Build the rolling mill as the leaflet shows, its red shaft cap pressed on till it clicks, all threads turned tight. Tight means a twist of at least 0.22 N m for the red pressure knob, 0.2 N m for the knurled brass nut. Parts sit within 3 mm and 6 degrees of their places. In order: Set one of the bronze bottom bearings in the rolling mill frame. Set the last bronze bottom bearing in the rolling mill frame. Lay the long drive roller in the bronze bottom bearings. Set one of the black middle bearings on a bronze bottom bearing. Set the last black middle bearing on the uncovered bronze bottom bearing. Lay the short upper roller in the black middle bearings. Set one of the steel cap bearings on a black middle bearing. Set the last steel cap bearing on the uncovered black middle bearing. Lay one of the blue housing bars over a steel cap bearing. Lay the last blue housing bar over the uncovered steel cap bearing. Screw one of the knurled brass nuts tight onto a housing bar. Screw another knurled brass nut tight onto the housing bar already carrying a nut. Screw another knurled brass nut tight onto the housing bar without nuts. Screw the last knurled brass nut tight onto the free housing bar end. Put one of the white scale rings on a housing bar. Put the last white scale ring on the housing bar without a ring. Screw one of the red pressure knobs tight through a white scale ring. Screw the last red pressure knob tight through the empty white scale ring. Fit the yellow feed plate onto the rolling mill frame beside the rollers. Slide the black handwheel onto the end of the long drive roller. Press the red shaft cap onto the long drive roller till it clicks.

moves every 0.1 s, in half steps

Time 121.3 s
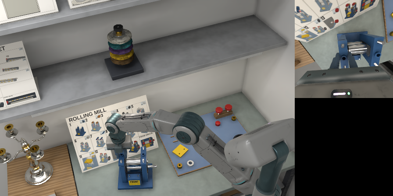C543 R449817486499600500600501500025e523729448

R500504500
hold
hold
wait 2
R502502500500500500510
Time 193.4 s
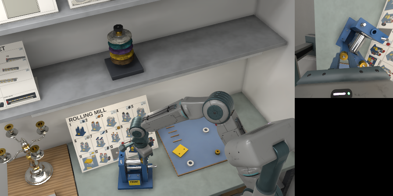C543 R475814477500600500453500588024e549713457

R500502500502618502500
R500502500502618502500
R500502500502618500500
R500502500500618500500
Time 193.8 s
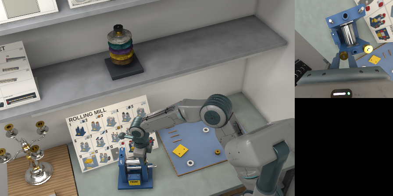C543 R475814477500600500533500595024e546711451

R500502500500618500500
R500502500502618500500
R500502498502618500500
R500502498502618500500
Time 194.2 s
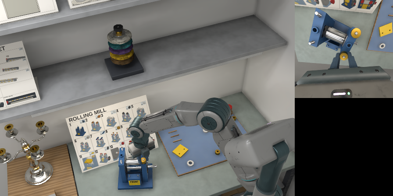C543 R475814477500600500587500550024e543710445

R500502498500618500500
R500502498500618500500e488500479
R500502500500618500500
R500502500500618500500
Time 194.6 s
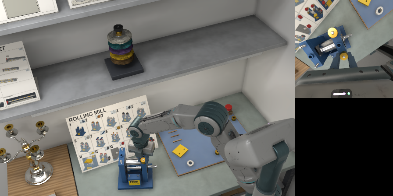C543 R475814477500600500592500460024e540710440

R500502500502618500500
R500502500502618500500
R500502500502618500500
R500500500502594502500
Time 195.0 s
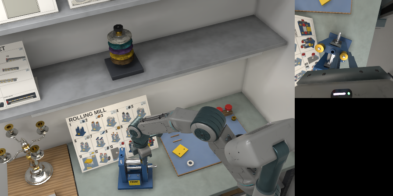C543 R475814477500600500543500410024e537710435

R500500500502550502500
R500500500502516500500
hold
hold
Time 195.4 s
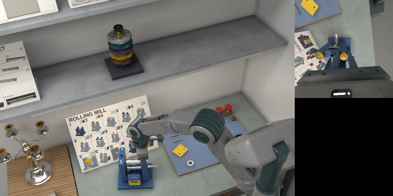C543 R475814477500600500511500401024e536710433

R500500500500498500510
R500500500500500500506
hold
hold
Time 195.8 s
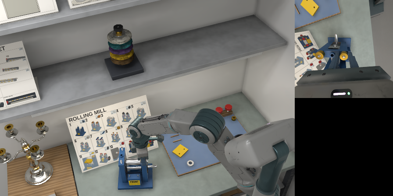C543 R475814477500600500511500401030e536710433

hold
hold
R500500500500492500500
R500500500500454500500
R500500500500412500500
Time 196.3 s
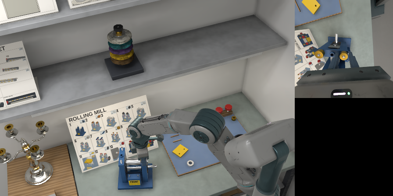C543 R474814477500600500523500403030e537710434

R502500500500386500500
R502500500498382500500
R500500500498382500500
R500500500500382500500
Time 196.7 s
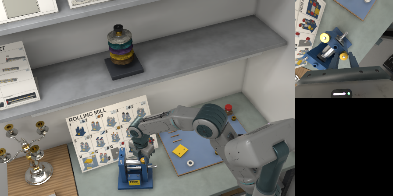C543 R475814477500600500586500448030e540710439

R500500500500382500500
R500498498500382498500
R500500500498382498500
R500500500498382500500
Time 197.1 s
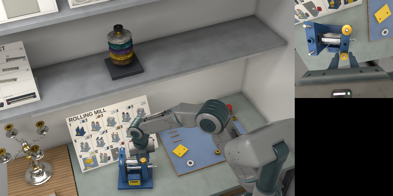C543 R475814476500600501596500528030e543710444

R502500502498382500500
R500500500500382500500
R500500500500382500500
R500500500500382500500
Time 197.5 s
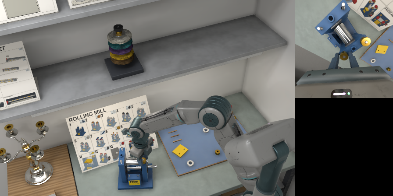C543 R475814477500600500545500589030e546711450

R502500500500382500500
R500500500500382498500e517512536
R500500500500382498500
R500500500498382500500
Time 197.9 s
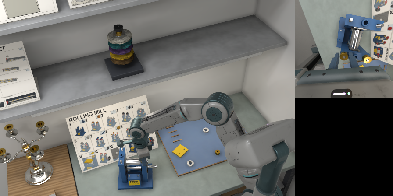C543 R475814477500600501475499597030e549713457

R500500500498382500500
R500500500500382500500
R500500500500382500500
R502500500500382500500
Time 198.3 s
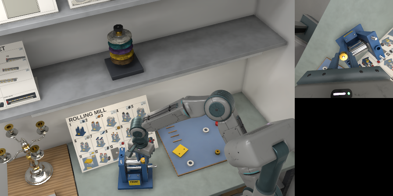C543 R475814477500600500412500548030e552716463

R502500500500382500500
R500500500500382500500
R500500500500382498500
R500500500500390500469
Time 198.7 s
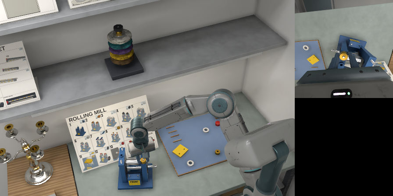C543 R475814477500600501409500458030e555720470

R500500500500428500500
R500500500500470500500
hold
R500500500500508500500
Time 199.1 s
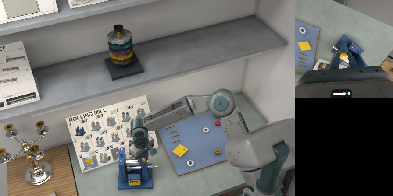C543 R475814477500600501427500431025e556722473

R500500500500550500500
R500500500500594500500
R500500500500620500500
R500500498500626500500
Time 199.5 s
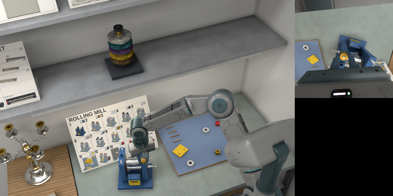C543 R475814477500600500406500467024e554718468

R500500498500626500500e486480467
R500500500500626500500
R500500500502626500500
R500500500502626500500
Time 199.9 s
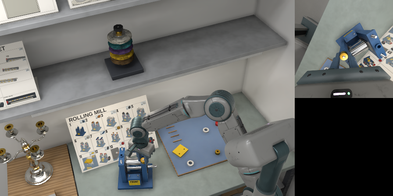C543 R475814477500600500421500561024e551715461

R500500500502626500500
R500500500502626500500
R500500500502626500500
R500500500502624502500
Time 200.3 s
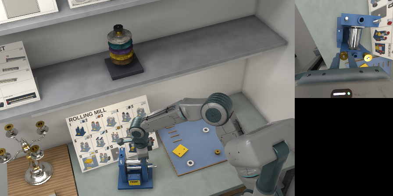C543 R475814477500600500496500600024e547712454

R500500500502624502500
R500500500502626500500
R500500500500626500500
R500500500500626500500
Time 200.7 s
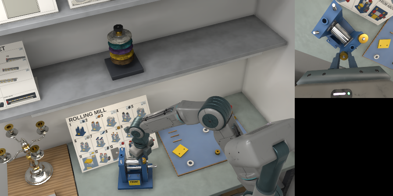C543 R475814477500600500574500567024e544710447

R500500500500626500500
R500500500502626500500
R500500500502626500500
R500500500502626500500
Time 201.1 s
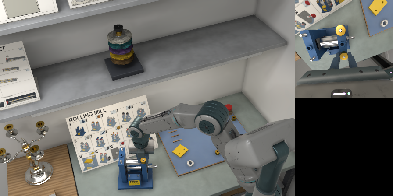C543 R475814477500600500599500487024e541710441

R500500500500626500500
R500500500500626500500
R500500500502626500500
R500500500502620500500
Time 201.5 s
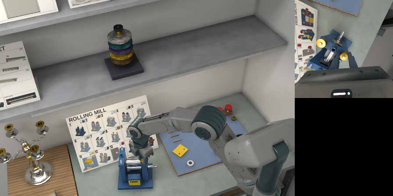C543 R475814477500600500554500416025e538710436

R500500500502580500500
hold
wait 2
R502500500500502500500
hold
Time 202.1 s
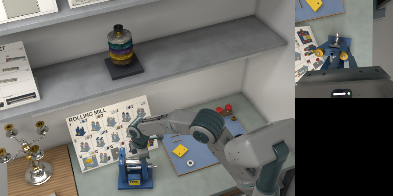C543 R474814477500600500523500403025e536710433

R502500500500502500510
R502500500500502500508
hold
hold
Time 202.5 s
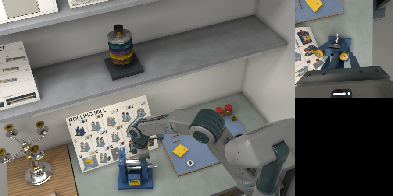C543 R475814477500600500522500402033e536710433

R498492498
R500476498
R504464499
R514462501
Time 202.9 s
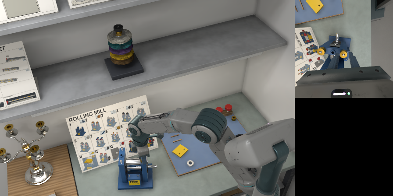C543 R475809476500600501522501402033e538709432

R536472501500498500500
R569488504500496500500
R590502508500488500500
R595512517500472500500
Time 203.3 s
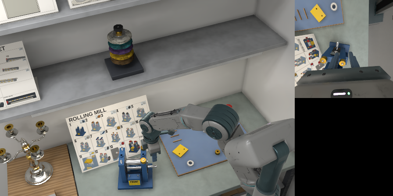C543 R489808478499600501527501404033e546703431

R592522529500454500500
R594532539498438500500
R597536544498428498503
R597538546500424498500
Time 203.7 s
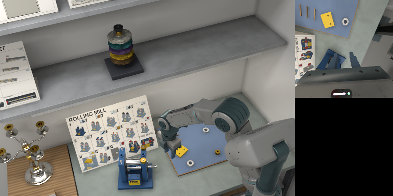C543 R508814486500600500565500424036e555701435

R597538546500422500500
R599538546500422500500
R599538546498422500500
R597538544500422498500
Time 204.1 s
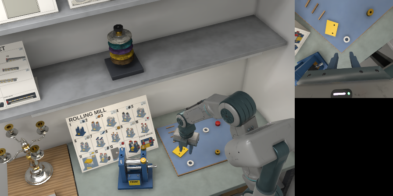C543 R525821494499600501593501462036e562701443

R597540546500422498500
R597540546500422500500
R597538546498424500503
R597538546500424500500
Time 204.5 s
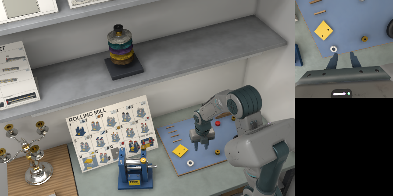C543 R547830504500600500598500521039e570703453

R595536546500424498500
R593536545500426498500e561520553
R580532539500436500500e558520546
R564528529500450500500
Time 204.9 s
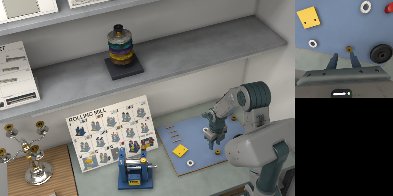C543 R563836512500600500580500561039e581707463

R539524518502466500500
R518524510
R507520504500494500500
R502512500
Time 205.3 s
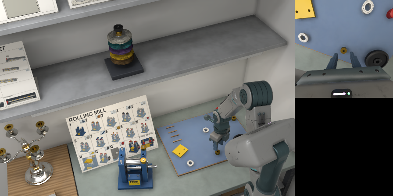C543 R568841515500600501569500573039e584710468

R500506500
R500502500
hold
hold
R500500500
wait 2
R500510500
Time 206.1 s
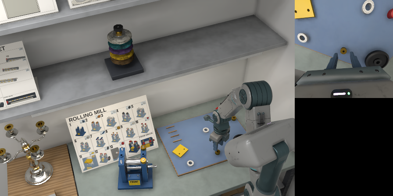C543 R568842515500600501569500573039e584710468

R500522498
R500538498
R500548498
R500544498
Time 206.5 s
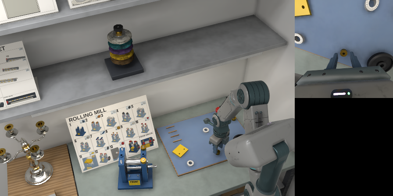C543 R568848515500600501569500572039e583714473

R498530500
R498514500
R500506500
hold
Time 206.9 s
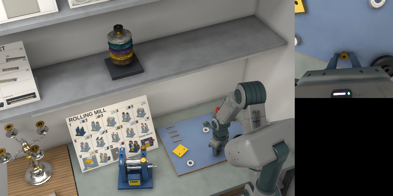C543 R568853515500600501569500573039e582716476

hold
hold
R500500500500500500461
hold
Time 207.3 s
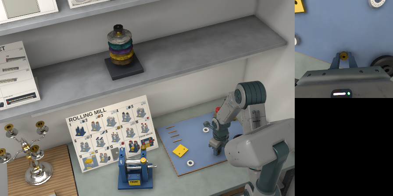C543 R568853515500600501569500572025e582716476

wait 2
R500498500
R500484500
R498464500
R491434496500494500500
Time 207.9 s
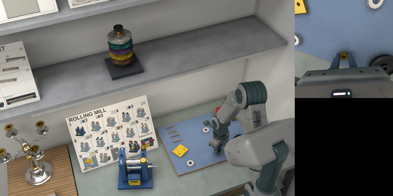C543 R568850515500600501569500572024e583714473

R477416491500482500500
R456418485500464500500
R433432478500450500500
R413444474500436500500
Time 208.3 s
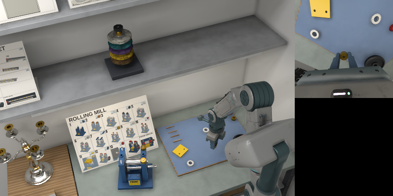C543 R560834512500600501552499586024e583706462

R402448470500426500500
R396450469500420500500
R396448469500420500500
R396450469498422500500
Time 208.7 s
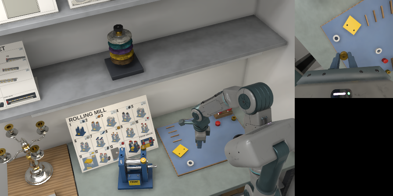C543 R540824505500600501500499600024e580703457

R396450467498422500500
R396454469500422502500
R396456469500422502500
R396462467500422500500
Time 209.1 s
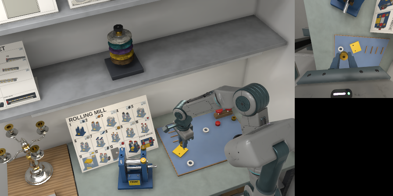C543 R519814499499600500448499586024e576703456

R396468467500422500500
R396474469500420500500
R398478469500422500500
R396484469500422500500
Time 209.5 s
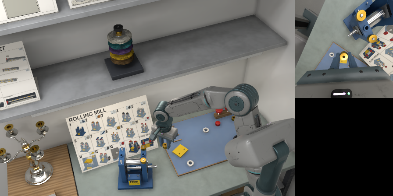C543 R498808492500600500411500545024e568707460

R396488467500422502500
R396490469500420502500
R396490469500422502500
R396492469500422500500
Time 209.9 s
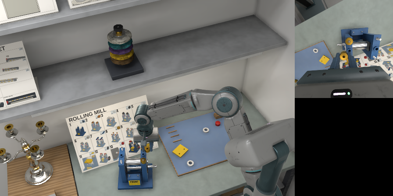C543 R480806487499600500400499498024e557716467

R396494467500422500500
R400494468500424500500
R408494471502428502500
R425496477502442502500
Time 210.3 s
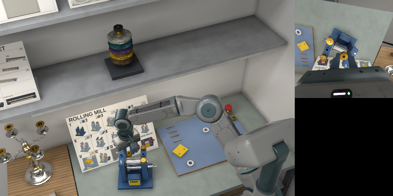C543 R457805479500600500418500442024e543727470

R444500483500458500500
R469508490500476500500
R487518495
R498516500500496502500
